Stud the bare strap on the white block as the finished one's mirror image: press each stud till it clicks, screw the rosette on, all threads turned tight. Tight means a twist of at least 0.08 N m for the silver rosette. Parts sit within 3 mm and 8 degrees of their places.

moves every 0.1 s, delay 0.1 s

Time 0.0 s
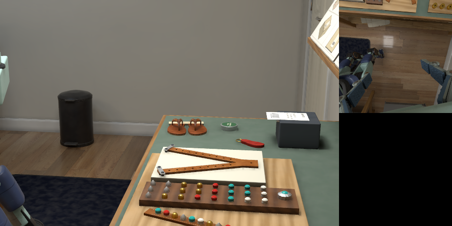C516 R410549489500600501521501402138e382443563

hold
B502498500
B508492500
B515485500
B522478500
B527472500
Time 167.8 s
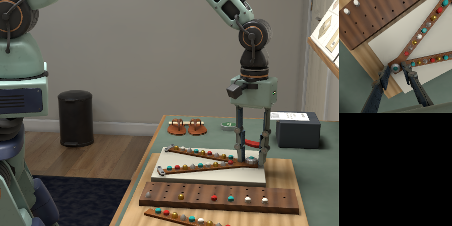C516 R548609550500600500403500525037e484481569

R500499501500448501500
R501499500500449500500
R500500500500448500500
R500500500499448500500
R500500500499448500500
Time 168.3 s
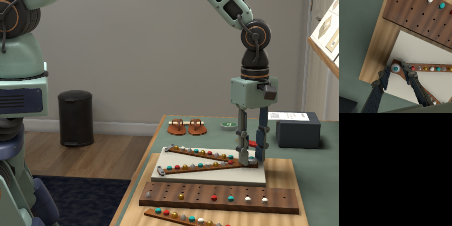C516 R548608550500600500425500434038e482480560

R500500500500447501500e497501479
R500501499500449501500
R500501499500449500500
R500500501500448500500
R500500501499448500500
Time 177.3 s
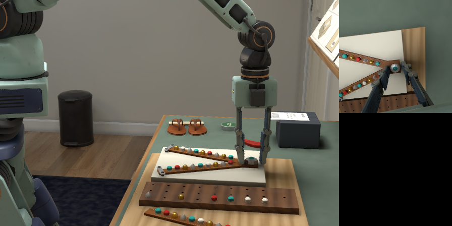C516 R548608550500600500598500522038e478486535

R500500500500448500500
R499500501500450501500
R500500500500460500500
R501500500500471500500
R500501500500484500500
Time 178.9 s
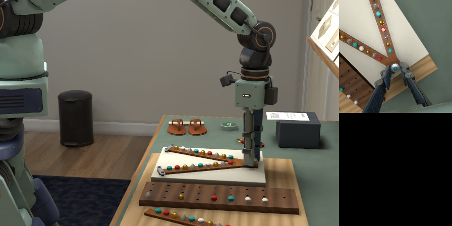C516 R548609550500600500557500582026e477490530

R500499501500546500500
R500499501500551499500
R500499501500550499500
R500499501501551499500
R500499501501551499500
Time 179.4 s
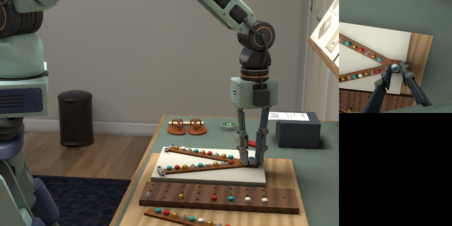C516 R548609550500600499600500509026e479485537

R501499501501551499500
R501499501500551500500
R501499501500551500500
R501499501500551499500
R501499500500552499500
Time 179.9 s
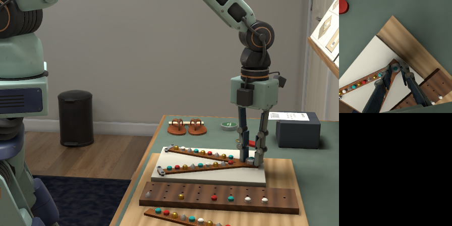C516 R547609550500600500564500423026e480482546

R501499500500551499500e501496513
R501499500500551499500
R501499500501551499500
R501499500500552499500
R501499500500551499500
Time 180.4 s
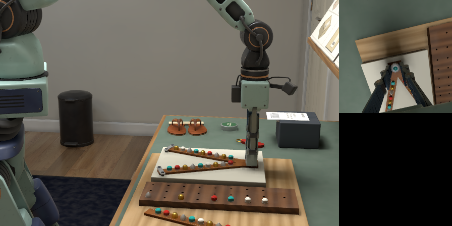C516 R547609550500600500472500404026e482480555

R501499500500551499500
R501499500500551499500
R501499499500551499500
R501498499500551499500
R501498499500551499500
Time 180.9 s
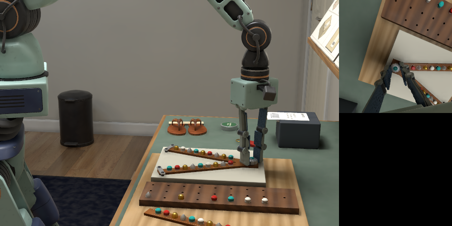C516 R548609550499600500405499468026e483480564

R501498499500549499500
R500498499500538499500
R500498499500527499500
R500498499500520499500
R500498499499519499500
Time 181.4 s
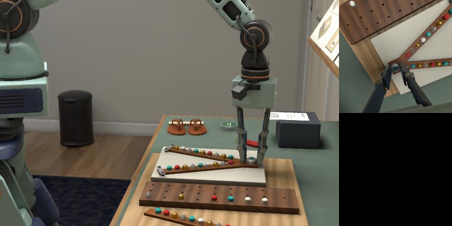C516 R548609550499600500408499538026e484481571

R500498500499519499500
R500498500500519499500
R500500500500496500500
hold
hold
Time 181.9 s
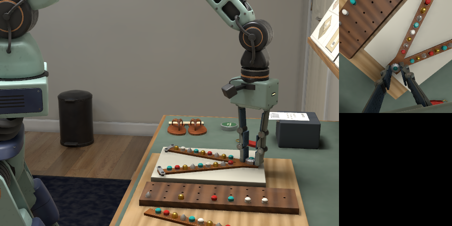C516 R548609550500600500415500552026e484482572

hold
hold
R500500500500505500500
R500500500500510500500
R500500500500508500500
hold
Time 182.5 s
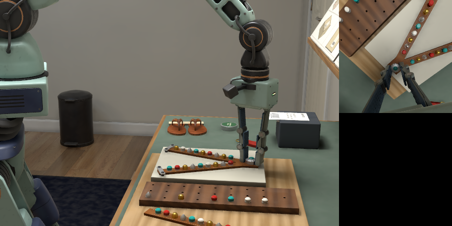C516 R548609550500600500419500559026e484482573

R500500500500501500500
hold
R500500500500501500500
R500500500500506500500
R500500500500510500500
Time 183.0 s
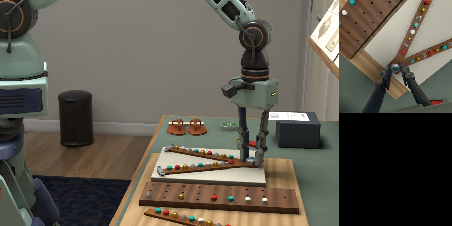C516 R548609550500600500421500561026e485482573

R500500500500508500500
hold
hold
R500500500500500500511
hold
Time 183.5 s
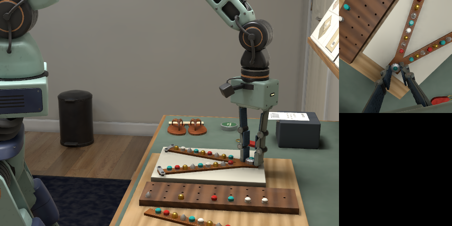C516 R548609550500600500426500568026e485482574

hold
hold
R499499500
R499493500
R500485500500500500511
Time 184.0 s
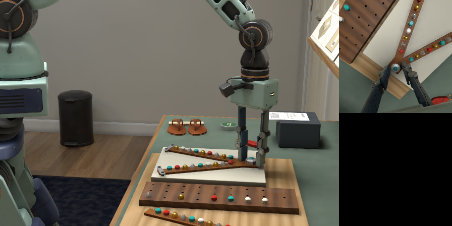C516 R548608550500600500426500568038e484481574

R500474500
R500465500500500500528
R500458500
R500455500500500500528
R500458500
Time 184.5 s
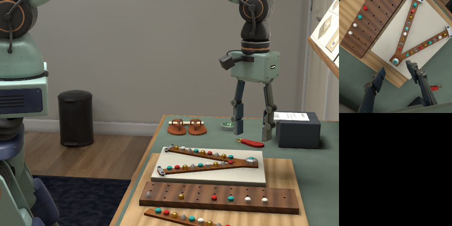C516 R548588550500600500426500568079e477471575

R500466500
R500481501
R500494500
hold
hold
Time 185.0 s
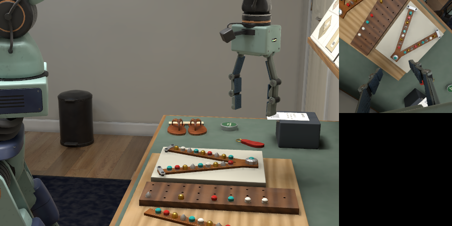C516 R548579551500600500426500568083e474467576

R500510500500500500460
R500521500500500500460
R501535500500500500460
R500543500500500500467
R500545501
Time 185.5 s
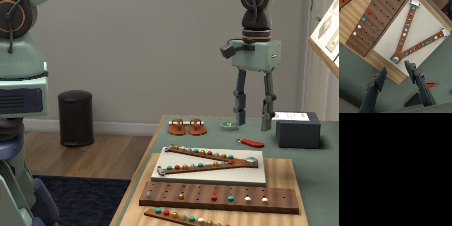C516 R548592550500600500427500568044e479474575

R500540500
R500531499
R500522500
R500513500
R500508500
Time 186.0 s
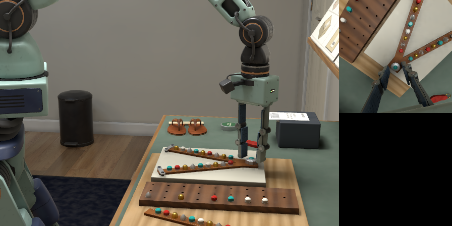C516 R548608550500600500427500568038e484482575

hold
hold
R500500500500500500462
hold
hold
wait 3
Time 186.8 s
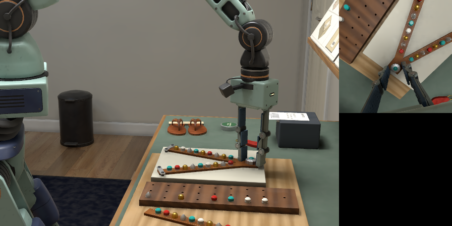C516 R548609550500600500427500568032e485482575

hold
hold
hold
hold
R500500500500505500500
R500500500500510500500
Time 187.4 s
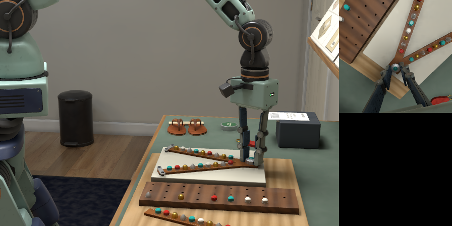C516 R548609550500600500427500568026e485482575

R500500500500512500500
R500500500500511500500
R500500500500507500500
hold
hold
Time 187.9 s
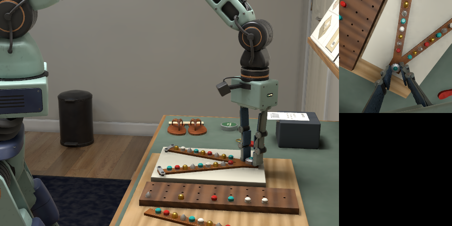C516 R548609550500600500439500580026e485483576

R500500500500500500511
hold
hold
hold
R500499501
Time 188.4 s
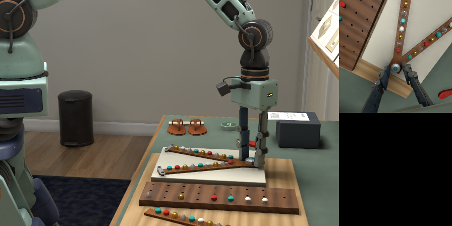C516 R548609550500600500439500580037e485483576

R500493500
R500485500500500500511
R500474500
R499465501500500500531
R500457500
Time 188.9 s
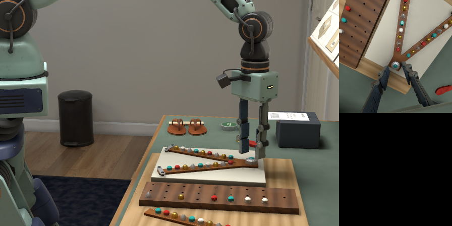C516 R548600550500600500439500580050e481477577

R500455499500500501527
R500458500
R500466500
R500480500500500500500
hold
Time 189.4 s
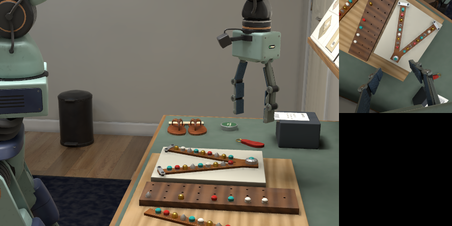C516 R548579550500600500439500579083e474468578

hold
hold
hold
hold
hold
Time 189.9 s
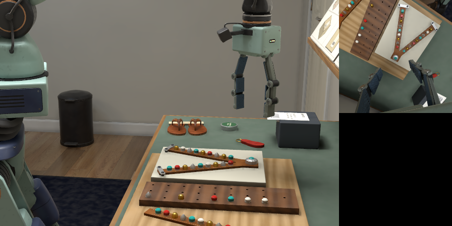C516 R548579550500600500439500580083e474468578

hold
hold
hold
hold
hold
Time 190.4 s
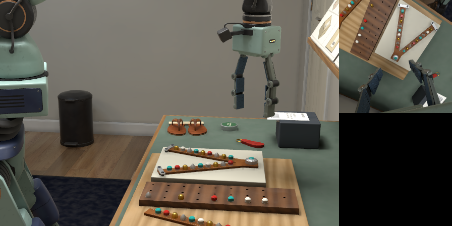C516 R548579550500600500439500580083e474468578

done
